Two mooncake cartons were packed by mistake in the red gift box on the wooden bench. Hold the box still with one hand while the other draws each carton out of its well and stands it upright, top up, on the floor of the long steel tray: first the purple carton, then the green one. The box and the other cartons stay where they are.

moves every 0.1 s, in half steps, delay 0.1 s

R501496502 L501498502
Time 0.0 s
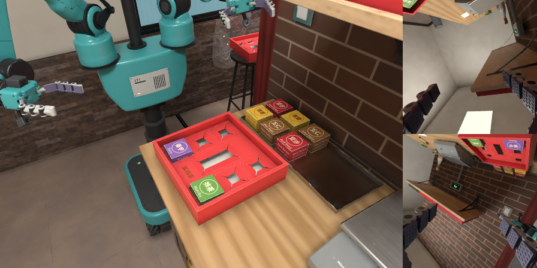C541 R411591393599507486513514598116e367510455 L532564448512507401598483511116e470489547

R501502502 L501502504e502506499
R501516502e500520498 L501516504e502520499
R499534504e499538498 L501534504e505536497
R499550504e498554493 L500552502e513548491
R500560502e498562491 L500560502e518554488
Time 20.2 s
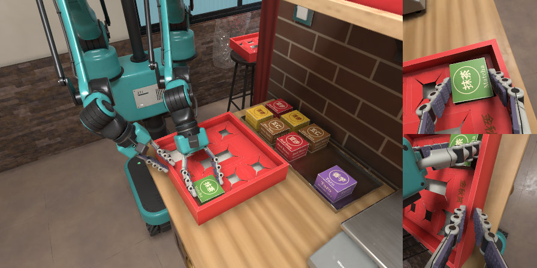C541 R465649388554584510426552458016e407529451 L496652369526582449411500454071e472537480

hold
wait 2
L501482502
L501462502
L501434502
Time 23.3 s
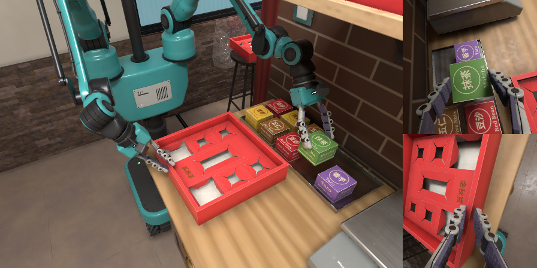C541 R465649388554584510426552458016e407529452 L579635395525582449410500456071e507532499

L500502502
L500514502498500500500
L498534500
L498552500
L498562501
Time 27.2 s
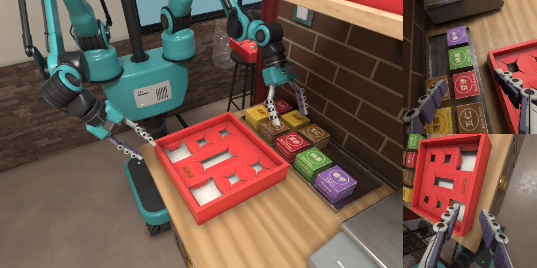C541 R452628385554584510426552458041e398519462 L562628413526582448410500456092e495517512

hold
hold
hold
hold
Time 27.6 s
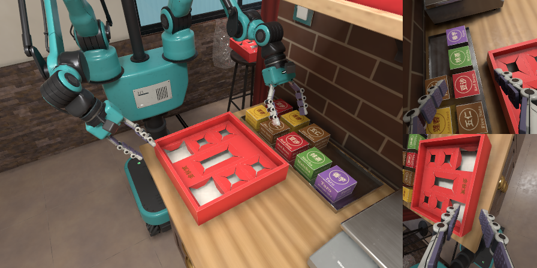C541 R452628385554584510426552458041e398519462 L562628413525582448410500456092e495517513

R498496501
hold
hold
hold
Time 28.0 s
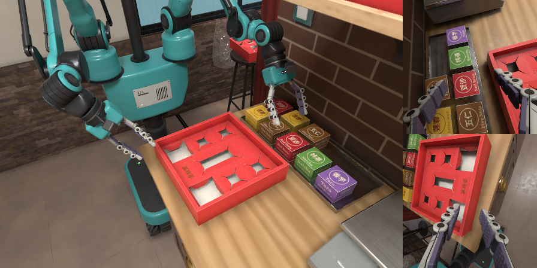C541 R452628385554584510426552458041e398519462 L562628413525582448410500456092e495517513

hold
hold
hold
hold
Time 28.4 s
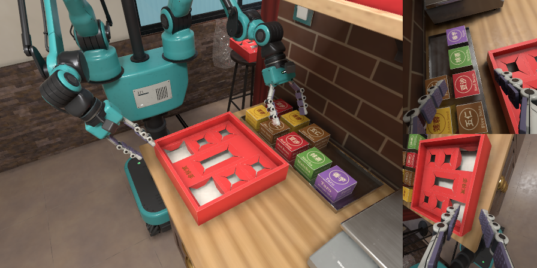C541 R452628385554584510426552458041e398519462 L562628413525582448410500456092e495517513

done
